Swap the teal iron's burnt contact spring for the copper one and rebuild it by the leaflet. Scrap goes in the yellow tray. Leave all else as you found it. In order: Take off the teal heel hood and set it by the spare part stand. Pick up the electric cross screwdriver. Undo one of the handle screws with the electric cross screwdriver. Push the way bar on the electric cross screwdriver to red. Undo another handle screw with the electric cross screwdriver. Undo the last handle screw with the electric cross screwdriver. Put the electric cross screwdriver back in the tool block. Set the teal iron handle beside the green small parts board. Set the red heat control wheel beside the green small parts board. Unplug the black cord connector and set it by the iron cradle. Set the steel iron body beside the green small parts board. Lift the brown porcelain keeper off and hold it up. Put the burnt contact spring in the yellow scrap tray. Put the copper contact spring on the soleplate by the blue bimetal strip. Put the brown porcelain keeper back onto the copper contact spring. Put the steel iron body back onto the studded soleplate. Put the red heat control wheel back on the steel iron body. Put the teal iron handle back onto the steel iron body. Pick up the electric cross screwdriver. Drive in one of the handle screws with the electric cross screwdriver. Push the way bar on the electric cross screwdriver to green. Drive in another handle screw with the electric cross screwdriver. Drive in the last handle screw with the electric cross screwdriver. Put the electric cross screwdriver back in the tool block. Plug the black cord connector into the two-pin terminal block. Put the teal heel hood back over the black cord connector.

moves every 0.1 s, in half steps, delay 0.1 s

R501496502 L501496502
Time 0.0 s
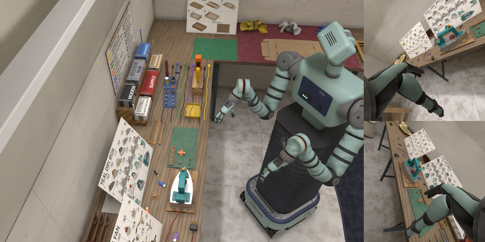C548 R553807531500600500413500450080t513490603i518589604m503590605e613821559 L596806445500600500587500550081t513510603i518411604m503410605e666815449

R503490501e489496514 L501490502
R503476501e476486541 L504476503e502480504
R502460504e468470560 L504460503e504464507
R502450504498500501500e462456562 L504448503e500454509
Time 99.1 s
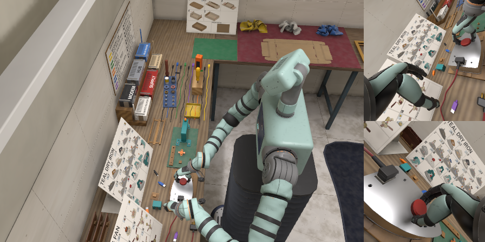C548 R496853466500600500400500509036t513512605i520562605m506559606e560802528 L488824407500600500580500441061t512497604i520424605m506424605e555769339

Rt502521496i499490498m499491497
Rt502521496i499490498m499490497
R501496502t502521495i499489497m500489496
R501492502
R501488502
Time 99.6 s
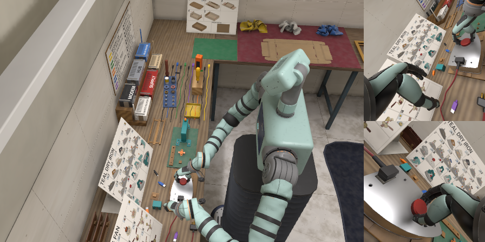C548 R496853466500600500400500509031t512516604i520560605m505558605e560802528 L488824407500600500580500441061t512497604i520424605m506424605e555769339

R503482501
R503476501
R501470502
R490470512
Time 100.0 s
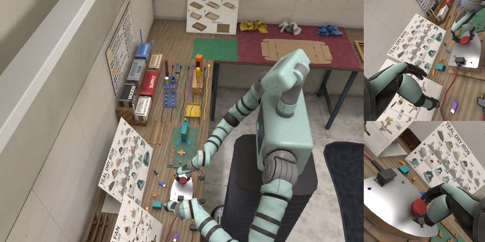C548 R496849466500600500400500509030t512516604i520560605m505558605e560802528 L488824407500600500580500441061t512497604i520424605m506424605e555769339

R472476533
R452484554
R437492569e466472543
R431496576e462466544
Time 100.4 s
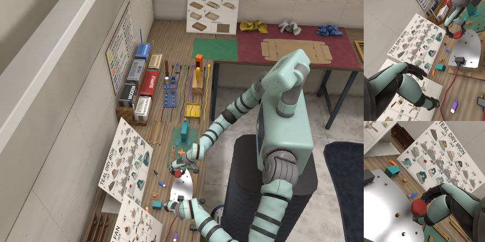C548 R486845477500600500400500509030t512516604i520560605m505558605e555798535 L488824407500600500580500441061t512497604i520424605m506424605e555769339

R430496579e467466540
R430496579e470464534
R430498577e469464527
R439518565
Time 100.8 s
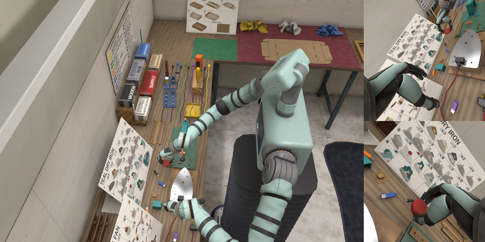C548 R472845492500600500400500509030t512516604i520560605m505558605e549793541 L488824407500600500580500441061t512497604i520424605m506424605e555769339

R458556549
R476578528
R494582510
R503568501
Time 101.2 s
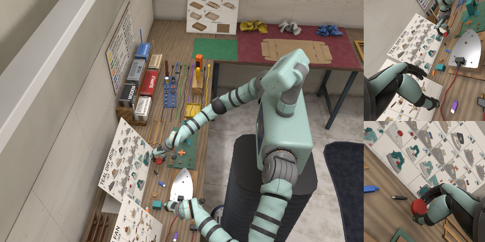C548 R463861501501600500400501510030t512516604i520560605m505558605e545790537 L488824407500600500580500441061t512497604i520424605m506424605e555769339

R504544500
R506526499
R504516500
R503510501
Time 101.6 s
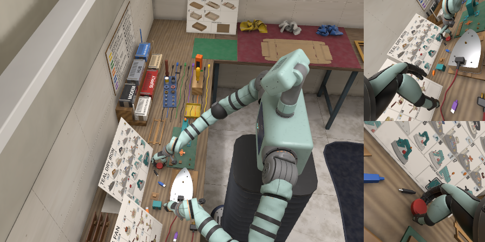C548 R463869501500600500400500509030t512516604i520560605m505558605e544791532 L488824407500600500580500441061t512497604i520424605m506424605e555769339

hold
Rt503521495i498489498m500490497
hold
hold
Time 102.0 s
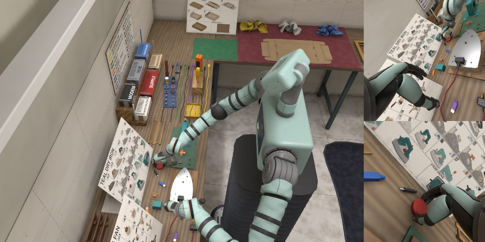C548 R463869501500600500400500509030t512516604i520560605m506558605e544791531 L488824407500600500580500441061t512497604i520424605m506424605e555769339

Rt501511498i499494498m500495498 L504506516506492499500t500495500i500504500m500505500
R503498501t499500500i500500499m499500500 L507514530513484495500
Rt499499500i500501500m500501500 L509518538517478493500t500495500i500504500m500505500
Rt499499500i500502500m500502500 L509522543520476492500t500495500i500505500m500505500
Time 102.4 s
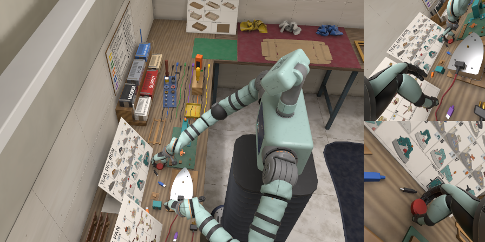C548 R463869501500600500400500509033t513514605i520561605m505559605e544791531 L489827413503600509586502450052t512493604i520428605m506429605e556775342

R503496501t500499500i500502500m500503500 L510526545522476491500t500497500i500501500m500501500
R503494501t500498500i500503500m500503500 L509524547523474493500t501489499i499505500m500505499
R501486502t500493500i500508500m500511500 L511524546523474493500t500498500i500502500m500502500
R501474502t500490500i500511500m500514500 L511526546521474493500t501489499i499507499m500507499
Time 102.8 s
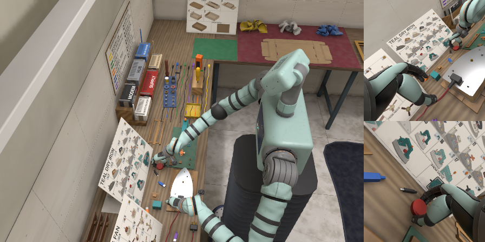C548 R463868501500600500400500510041t513511605i520565605m505564605e544791532 L491833423506596528595503468040t513485604i520433606m506433605e560787349

R503454501t500493500m500511500e500492531 L511526546521474493500t500504501i500499500m500499501
R503434501i500505500 L511524544521476493500t500504500i500498500
R501416502 L509520538519480493500
R504406498498500501500 L508516532515484494500t500503500m500499500
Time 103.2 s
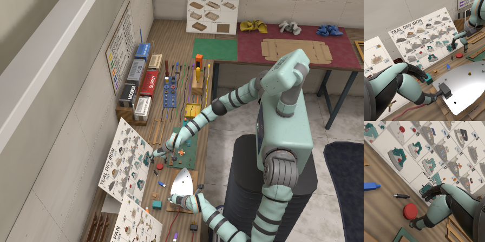C548 R463857501500600500400500510057t513504605i520574605m505575605e545790538 L492839432506591542599501484042t513487605i520433605m506433606e565795357

R515414481489500501500 L507508517508490498500
R529430460480500501500
R539460446474500502500e521512514
R547486435468500503500
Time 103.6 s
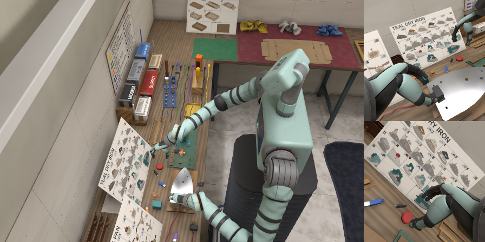C548 R467841495498599489400499510058t513504605i520574605m505575605e547789545 L493840435505588547600500490044t513489605i520432605m506433606e568799361

R550498431465500502500
R550500431465500502500
R550500431465500502500
R548498432465500502500
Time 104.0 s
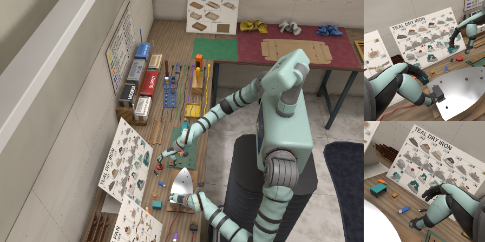C548 R478840479496593465401500510058t513504605i520574605m505575605e555795545 L493840435504588547600500490045t513489605i520432605m506433606e568799361

R550498431464498505500
R550500431464498505500
R550500431465500502500e540526477
R546504436468500503500
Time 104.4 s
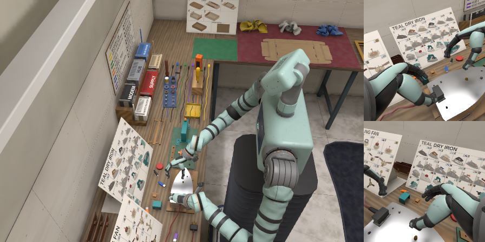C548 R490840460494579439400500510058t513504605i520574605m505575605e567804539 L493840435504588547600500490045t513489605i520432605m506433606e568799361

R535514450474500502500 L501498502
R525522469483500502500
R513514486
hold
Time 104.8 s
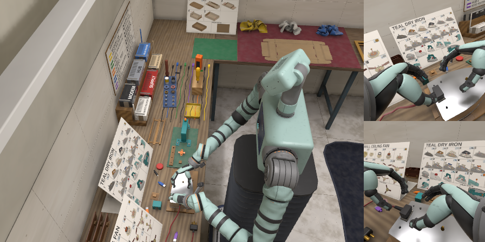C548 R495844452493570429400500510058t513504605i520574605m505575605e572807535 L493841435504588547600500490045t513489605i520432605m506433606e568799361

hold
hold
Rt500498500i499502500m500495499
Rt500494500i497507500m499481492
Rt500489500i494512500m499466474
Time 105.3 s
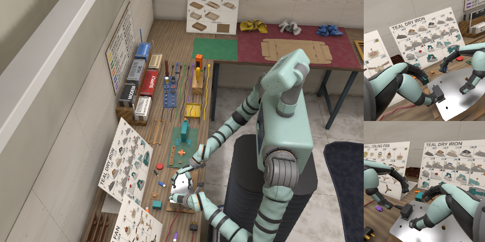C548 R495844452493570429400500510058t513503605i520576605m505571605e572807535 L493841435504588547600500490045t513489605i520432605m506433606e568799361

Rt500488499i494512499m500469463
Rm501483468
Rt500496499
Rm500499493
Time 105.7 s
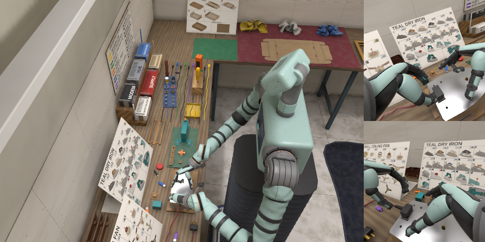C548 R495844452493570429400500510059t512491604i513588604m505537566e572807535 L493841435504588547600500490045t513489605i520432605m506433606e568799361

Rm500500498
R502498499t500502501i499497501 L503498501
R502504495t500508501i499492501 L503506505
R499508489t500512501i499488501 L506516511
R499512489t500511501i500489500 L504520512500502500500
